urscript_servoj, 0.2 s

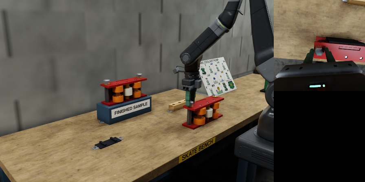R joints -19 29 107 0 44 7, 439 59 125, 0 0 -100, 19 -98 0, 39. Torso joints 510. Base. Camera -263 1031 504, 72 -64 -26, -67 -74 -1
servoj([-0.3237, 0.4997, 1.8714, 0.0033, 0.7674, 0.1300])
rq_move(165)
set_torso([0.510])
set_base([0.000, 0.000, 0.0000])

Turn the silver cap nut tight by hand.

servoj([-0.3228, 0.4997, 1.8680, 0.0043, 0.7727, -0.3241])
set_base([0.000, 0.000, 0.0002])
